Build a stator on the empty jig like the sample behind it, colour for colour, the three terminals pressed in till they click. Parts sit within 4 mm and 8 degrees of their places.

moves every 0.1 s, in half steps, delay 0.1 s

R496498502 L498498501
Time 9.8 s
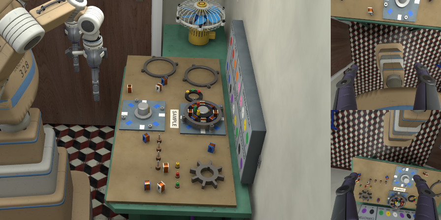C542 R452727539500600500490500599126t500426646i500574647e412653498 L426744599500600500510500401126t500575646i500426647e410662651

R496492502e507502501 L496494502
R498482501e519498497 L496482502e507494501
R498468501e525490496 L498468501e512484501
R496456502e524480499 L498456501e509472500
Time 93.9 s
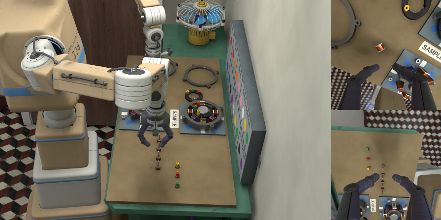C542 R501766508500600500400500503029t500477646i500523646e486671463 L499784617500600500555500416030t500523646i500477646e475686656

L525518537500450500500
L514522524499468498500
L506514513501484497500
hold
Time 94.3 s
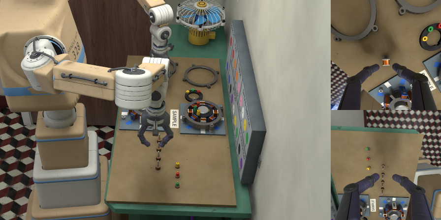C542 R501766508500600500400500503029t500477646i500523646e486671463 L505788625500600500582500443030t500523646i500477646e474690660

L497498499500500500500
hold
hold
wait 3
L496496497
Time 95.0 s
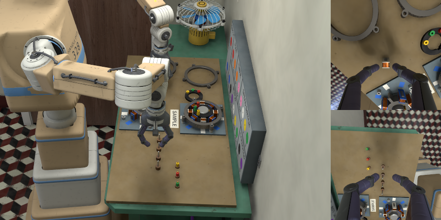C542 R501766508500600500400500503029t500477646i500523646e486671463 L505789625500600500584500445030t500523646i500477646e474690659

hold
hold
L496498502
hold
L496510502500502500500
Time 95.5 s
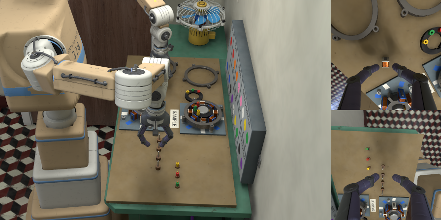C542 R501766508500600500400500503029t500477646i500523646e486671463 L505789625500600500583500445030t500523646i500477646e474690659

L496532502500506500500e502514486
L498534501499506498500
L498518501
hold
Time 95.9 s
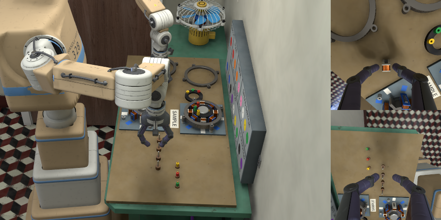C542 R501766508500600500400500503029t500477646i500523646e486671463 L505794625500600500582500442030t500523646i500477646e474693657

hold
hold
Lt500496500i500504500
hold
Lt500496500i500504500
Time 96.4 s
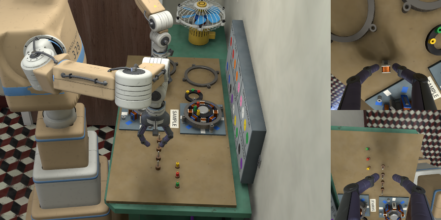C542 R501766508500600500400500503029t500477646i500523646e486671463 L505795625500600500582499442028t500522646i500478646e474693658

Lt500496500i500504500
Lt500496500i500504500
Lt500496500i500504500
Lt500496499i500507498
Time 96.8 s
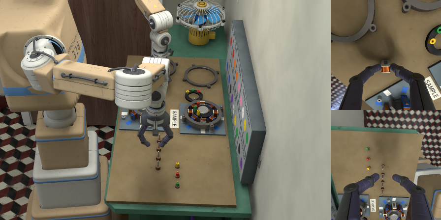C542 R501766508500600500400500503029t500477646i500523646e486671463 L505795625500600500582499442018t500517646i500482647e474693658

Lt500486494i500521490
Lt500477488i500534481
Lt500475487i500535480
L494488496500496500500i500536480
L487470488500490500500
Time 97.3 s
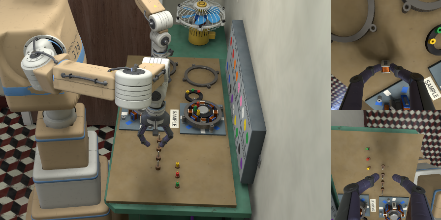C542 R501766508500600500400500503029t500477646i500523646e486671463 L505795625500600500582499442014t500515645i500484646e474693658

L473460469500472500500
L455464442501450502500
L443474426501440502500
L442490424500442500500
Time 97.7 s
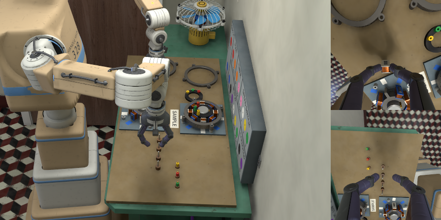C542 R501766508500600500400500503029t500477646i500523646e486671463 L500788618500600500592500461014t500515645i500484646e475691657

L453508441500452500500
L469524464500468500500
L485524483498486501500
hold
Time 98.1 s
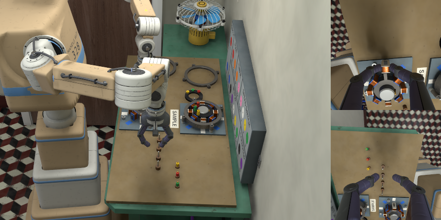C542 R501766508500600500400500503029t500477646i500523646e486671463 L490790605501600501600499495014t500515645i500484646e476696650

L496500502
L496498502500500500500
hold
L497498499498500501500
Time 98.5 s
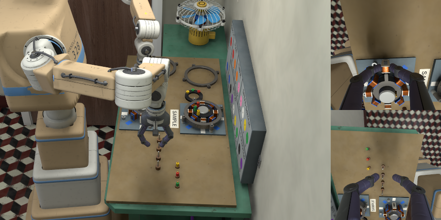C542 R501766508500600500400500503029t500477646i500523646e486671463 L489791604500600500600500497014t500515645i500484646e475698649

L497498495496500500500
L498498492496500500500
L498498487
L496498484
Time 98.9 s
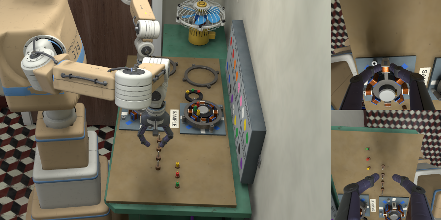C542 R501766508500600500400500503029t500477646i500523646e486671463 L489792603500600498600500497014t500515645i500484646e475698650

L496498479
L497498481
L496498484
L497498490
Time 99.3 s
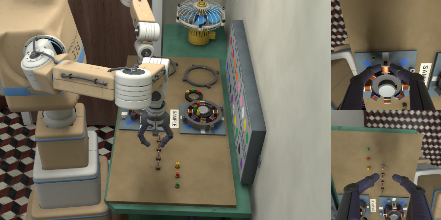C542 R501766508500600500400500503029t500477646i500523646e486671463 L489792598500600498600500497014t500515645i500484646e476699646

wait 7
Lt500487495i500519492
Lt500501500i500501500
Lt500502500i500498500
Lt500504500i500496500
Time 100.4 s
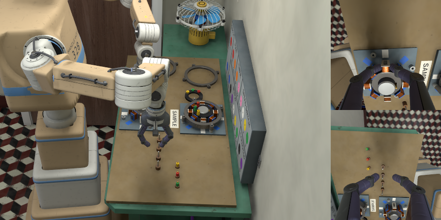C542 R501766508500600500400500503029t500477646i500523646e486671463 L489792597500600498600500497016t500516645i500483646e476699644

Lt500504500
hold
Lt500502500i500498500
Lt500502500i500498500
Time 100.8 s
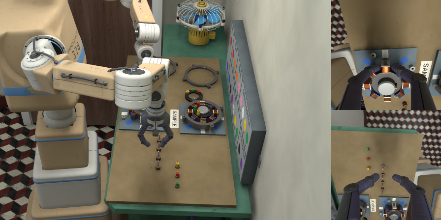C542 R501766508500600500400500503029t500477646i500523646e486671463 L489792597500600498600500497024t500521645i500480646e476699644

L496486502
L496468502e504476504
L499464503i500499501e507464501
L499474503t500501501e505472497
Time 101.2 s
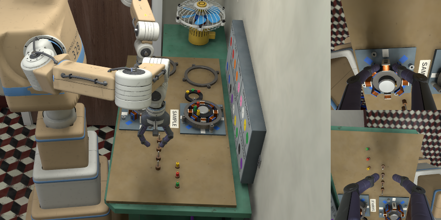C542 R501766508500600500400500503029t500477646i500523646e486671463 L489789597500600498600500497028t500523645i500478646e476697645

Le503484496
hold
hold
hold
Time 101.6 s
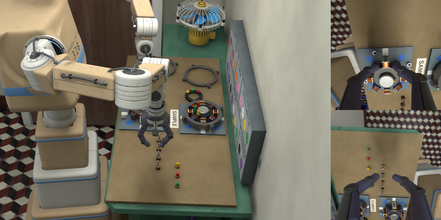C542 R501766508500600500400500503029t500477646i500523646e486671463 L489786597500600498600500497030t500524646i500477647e477692645

L503488523500490500500t500511500i500489500
L508480552500480500500t500523500i500477500
L514484582500468500500t500524499i500475499
L521494604500456500500t500515499i500483499
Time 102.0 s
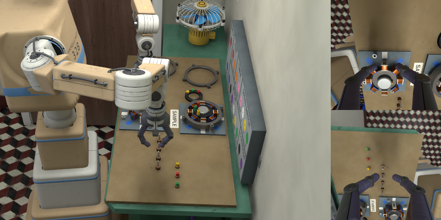C542 R501766508500600500400500503029t500477646i500523646e486671463 L490784602500600498600500504051t500535647i500467647e477691650

L525500617502444499500
L525504622502436499500
L525508622503434501500
L525510622501434502500
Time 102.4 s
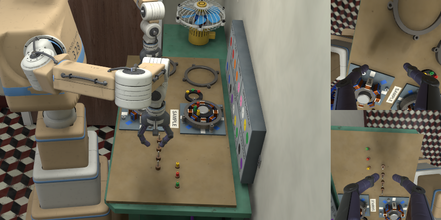C542 R501766508500600500400500503029t500477646i500523646e486671463 L496784627501600498590500543082t500550646i500451646e470691668

L525512617500438500500
L523516614502442499500
L521518599503452501500
L515518580503466501500
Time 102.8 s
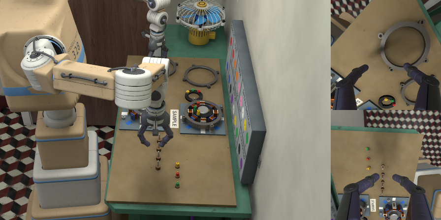C542 R501766508500600500400500503029t500477646i500523646e486671463 L502787653500600499559500581082t500550646i500451646e462693680

L511522557502476499500
L505524533502486499500
L503514514502494499500
hold
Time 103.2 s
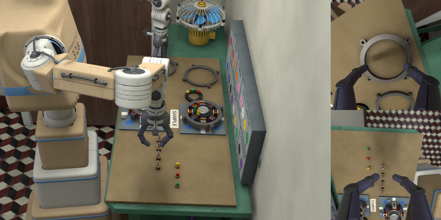C542 R501766508500600500400500503029t500477646i500523646e486671463 L505793667499600500542500591082t500550646i500451646e461696681

hold
hold
hold
hold
L496496497
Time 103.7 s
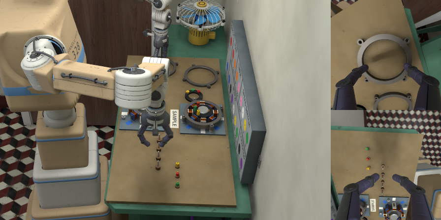C542 R501766508500600500400500503029t500477646i500523646e486671463 L505793667500600500542500591082t500550646i500451646e461696681

L496496496
hold
hold
hold
L496516497
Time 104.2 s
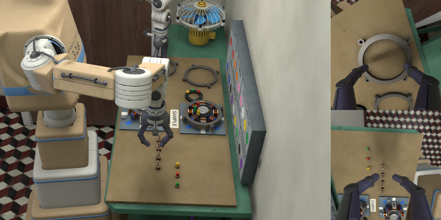C542 R501766508500600500400500503029t500477646i500523646e486671463 L505793667500600500542500591082t500550646i500451646e461696681

L496534497e509516482
L497532499
L497516499
L496506497
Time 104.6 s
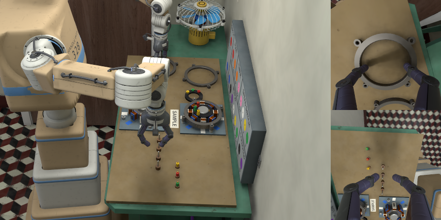C542 R501766508500600500400500503029t500477646i500523646e486671463 L505799666500600500542500591082t500550646i500451646e462699679

hold
L497498499
hold
Lt500505500i500495500
L497500499t500516500i500480500
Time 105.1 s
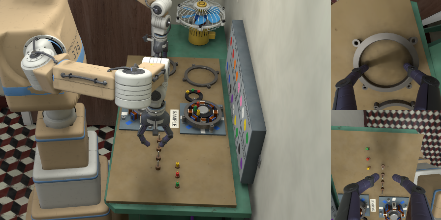C542 R501766508500600500400500503029t500477646i500523646e486671463 L505800666500600500542500591082t500550646i500451646e462699679

Lt500520500i500472499
Li500471497
Lt500518497i500469493
Lt500521495i500465490
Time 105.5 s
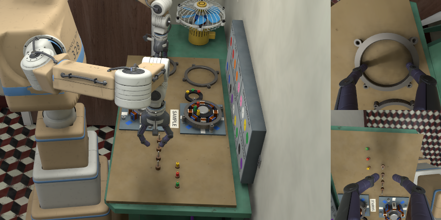C542 R501766508500600500400500503029t500477646i500523646e486671463 L505799666500600499542501591093t500557649i500447650e462699679

L496504496t500523493i500463488
L495488489502506499500t500524492i500461486
L491468478504512498500t500524492i500457483
L489450452503524496500t500527491i500456480
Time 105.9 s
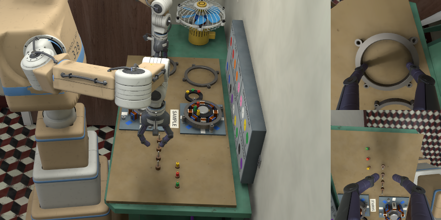C542 R501766508500600500400500503029t500477646i500523646e486671463 L505799666499600499543502590093t500556649i500447652e462699679

L483444421501536497500t500528490i500454478
L478452402502548499500t500530489i500451475
L477458391501558502500t500531489i500449474
L477464386501564502500t500533488i500448472
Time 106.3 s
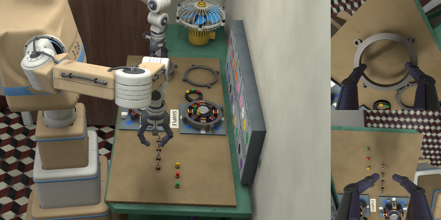C542 R501766508500600500400500503029t500477646i500523646e486671463 L502789651501600500565499576093t500554649i500444651e464693678

L476468385500566500500t500535488i500447471
L476472385498568501500t500536487e537480432
L475478392498566501500t500538487i500448471
L476480389500566500500i500448470
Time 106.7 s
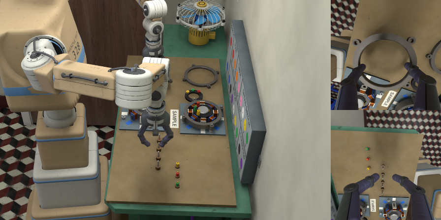C542 R501766508500600500400500503029t500477646i500523646e486671463 L497783626500600500594499534093t500553648i500443651e472690666

L475484387500564500500t500539486
L476490389500558500500
L477494395500552500500t500540485
L478502408498542501500t500540485
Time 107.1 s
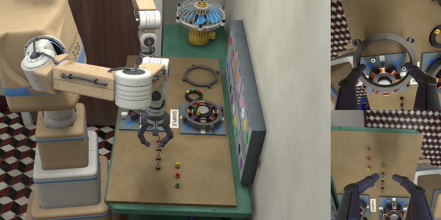C542 R501766508500600500400500503029t500477646i500523646e486671463 L492781601501600501599500486093t500553648i500444650e477688646

L483510426498532501500t500540485
L488520454499520498500
L493522481499510498500t500540484
L496514496t500541484
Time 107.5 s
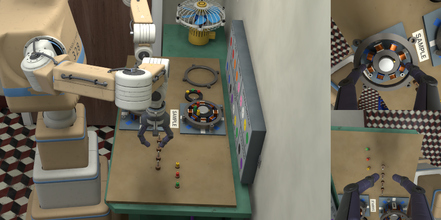C542 R501766508500600500400500503029t500477646i500523646e486671463 L489784584500600501592500461093t500554648i500445650e478690630

hold
hold
hold
hold
hold
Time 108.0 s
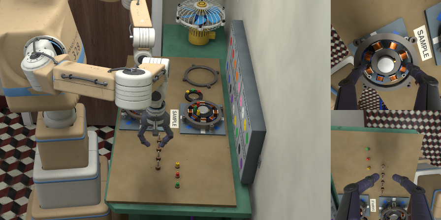C542 R501766508500600500400500503029t500477646i500523646e486671463 L489787583500600500591500459093t500555647i500445650e478692629

Lt500541484
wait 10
Lt500541483
hold
hold
L498496501499500503500t500541484
L499498503t500540485
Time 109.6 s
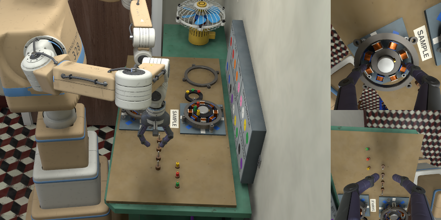C542 R501766508500600500400500503029t500477646i500523646e486671463 L489787583500600500591500459093t500555646i500446650e478692629

L499502503
L499508503t500539485
L498512501t500539486
L496516502
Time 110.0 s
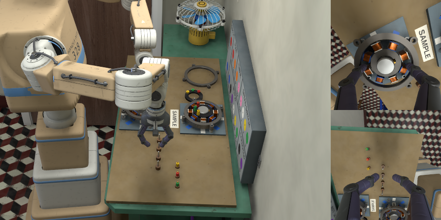C542 R501766508500600500400500503029t500477646i500523646e486671463 L489789583499600500591501459093t500555646i500446650e477693629

L496516502t500538486
L498514501t500538486
L498510501
L496506502t500537487
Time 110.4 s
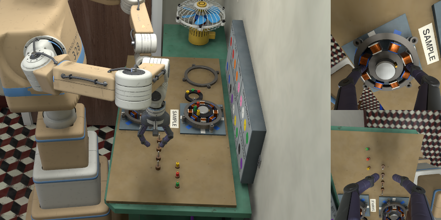C542 R501766508500600500400500503029t500477646i500523646e486671463 L489793583499600500591501459093t500555647i500446650e477696628

L498502501
hold
L496498502
Lt500537487
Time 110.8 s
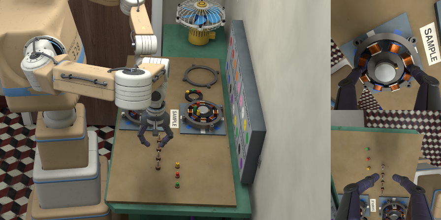C542 R501766508500600500400500503029t500477646i500523646e486671463 L489795583499600500591501459093t500555647i500445649e477697627

hold
Lt500536488
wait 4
Lt500520496i500473490
Lt500506499i500490496
Lt500504499i500495497
L498496501t500500499i500498499
L498492501t500499500i500501500
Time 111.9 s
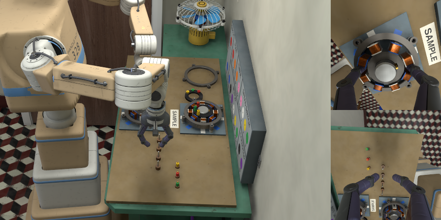C542 R501766508500600500400500503029t500477646i500523646e486671463 L489795583499600500591501459093t500555647i500446648e477697628

L499470503t500500499i500501500
L497442504t500503499i500497499
L496412502t500504500e507430510
L496394502e507410505
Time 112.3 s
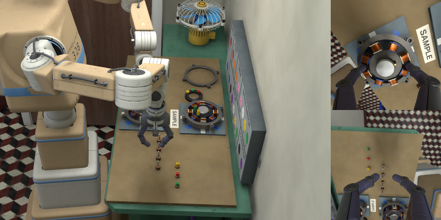C542 R501766508500600500400500503029t500477646i500523646e486671463 L489788583499600500591500459093t500555646i500446647e477693629

L496396502t500501500e498410501
L496416502e496426500
L496480502e498476496
L496540502
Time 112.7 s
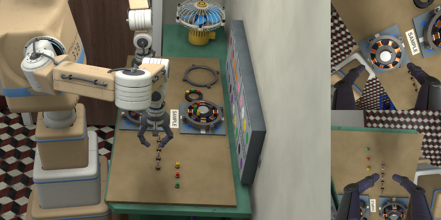C542 R501766508500600500400500503029t500477646i500523646e486671463 L489767583500600500591500459099t500558646i500443646e478674630

L499542503
L499514503
hold
hold
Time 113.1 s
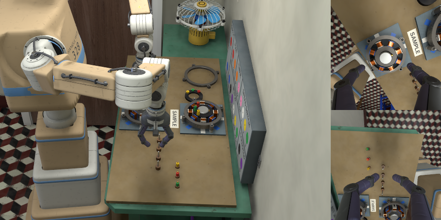C542 R501766508500600500400500503029t500477646i500523646e486671463 L489774583499600500591501459099t500558646i500443646e478678629

hold
hold
L497498504
hold
L497498504
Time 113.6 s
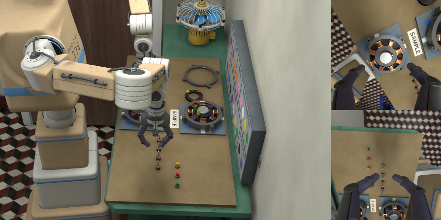C542 R501766508500600500400500503029t500477646i500523646e486671463 L489774583499600500591501459099t500558646i500443646e478678629

hold
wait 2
B500501496
B501503485
B503505469
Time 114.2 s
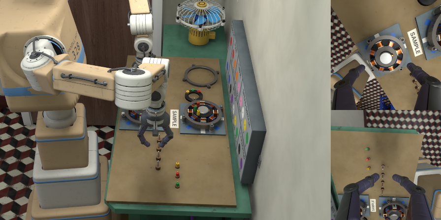C542 R501766507500600500400500503029t500477646i500523646e485671463 L489774583499600500591501459099t500558646i500443646e478678629

B505508454
B506510443
B507512435
B507512433
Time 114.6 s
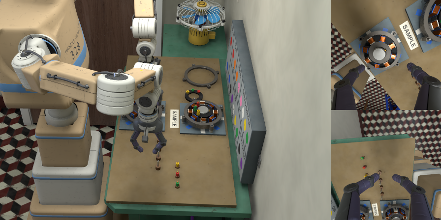C542 R494766499500600500401500516029t500477646i500523646e473671457 L492774576499600500585501447099t500558646i500443646e488678623

B507511434
B507511438
B505510448
B504507460
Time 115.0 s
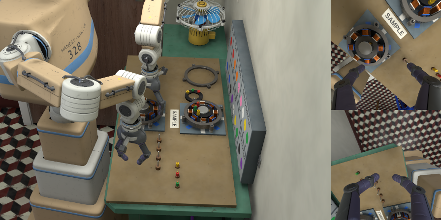C542 R482766489500600500407500536029t500477646i500523646e453671452 L495774564499600500573501432099t500558646i500443646e500678611

B502504475
hold
hold
hold
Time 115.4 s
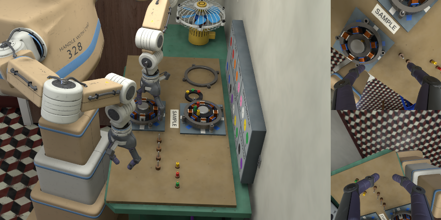C542 R476766485500600500410500543029t500477646i500523646e444671451 L496774560499600500567501426099t500558646i500443646e505678606

hold
L513498525500490500500t500494500i500505500
L528500551500480500500
L542502575500468500500i500505500
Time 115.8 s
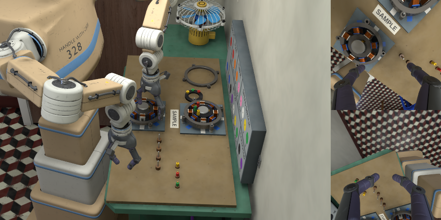C542 R476766485500600500410500543029t500477646i500523646e444671451 L497774562499600500570501428097t500557646i500443646e505678608

L553504592500456500500i500505500
L558506603500444500500t500499500
L563506607500436500500t500498500i500502500
L562506605500434500500i500505500
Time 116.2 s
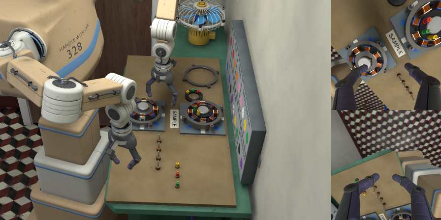C542 R476766485500600500410500543029t500477646i500523646e444671451 L508775580499600500589501454086t500552646i500450646e512680627

L561506604502432499500t500491501i500516500e503506590
L558508603502430499500t500499500i500499500e492504582
L557510601502430499500i500495500
L558512598500430500500
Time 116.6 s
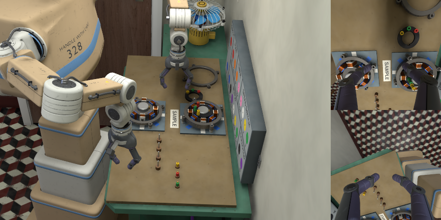C542 R476766486500600500410500543029t500477646i500523646e444671451 L523777603499600500600501505071t500546646i500459647e513681649

L560512602500428500500
L561514604502430499500
L560516602502432499500
L558520598501438497500
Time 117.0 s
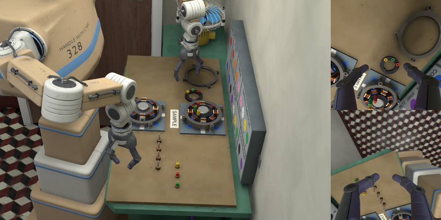C542 R476766486500600500410500543029t500477646i500523646e444671451 L536781626499600499583501556082t500550646i500451646e510684664

L556524595501444497500
L547528580502454499500
L536532563502466499500
L524534539501478497500
